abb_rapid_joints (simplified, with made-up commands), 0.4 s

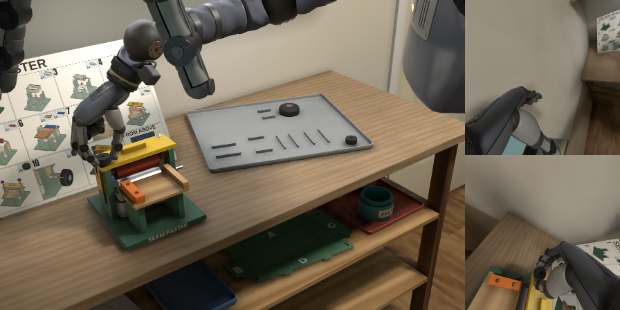R joints 59 29 -71 81 48 -54 25, 636 -86 152, 0 0 -100, 88 47 0, 19, tips 15 29 124, 24 64 126, 6 64 125, -10 40 60, -21 41 54. L joints 10 83 36 112 87 -101 18, 398 464 514, 0 0 -100, -100 0 0, 96, tips 15 12 123, 21 -106 124, 4 -106 125, -13 -107 122, -28 -104 102. Torso joints 811. Base. Camera 282 738 619, 12 -87 -48, -99 -12 -4
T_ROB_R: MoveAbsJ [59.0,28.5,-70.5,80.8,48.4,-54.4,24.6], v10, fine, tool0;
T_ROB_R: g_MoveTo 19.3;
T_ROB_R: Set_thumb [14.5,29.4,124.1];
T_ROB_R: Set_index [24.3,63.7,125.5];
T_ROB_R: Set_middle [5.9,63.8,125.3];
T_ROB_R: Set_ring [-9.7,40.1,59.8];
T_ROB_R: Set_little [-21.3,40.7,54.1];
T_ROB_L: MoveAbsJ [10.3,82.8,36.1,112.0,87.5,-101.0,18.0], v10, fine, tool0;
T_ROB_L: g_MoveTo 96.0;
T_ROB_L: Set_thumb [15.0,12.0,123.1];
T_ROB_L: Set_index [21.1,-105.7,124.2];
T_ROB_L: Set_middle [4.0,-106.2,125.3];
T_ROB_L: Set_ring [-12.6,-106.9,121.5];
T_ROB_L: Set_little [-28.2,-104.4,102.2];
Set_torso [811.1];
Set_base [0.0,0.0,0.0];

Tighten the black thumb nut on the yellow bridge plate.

T_ROB_R: MoveAbsJ [55.4,17.9,-66.5,80.1,20.8,-82.9,73.1], v150, fine, tool0;
T_ROB_R: g_MoveTo 4.6;
T_ROB_R: Set_thumb [17.8,44.4,119.3];
T_ROB_R: Set_index [23.0,55.5,123.5];
T_ROB_R: Set_middle [5.6,55.2,121.6];
T_ROB_R: Set_ring [-9.7,41.2,57.7];
T_ROB_R: Set_little [-21.4,41.7,51.7];
T_ROB_L: MoveAbsJ [10.3,82.7,36.2,112.0,87.4,-101.1,18.0], v10, fine, tool0;
Set_base [-0.3,0.0,0.0];
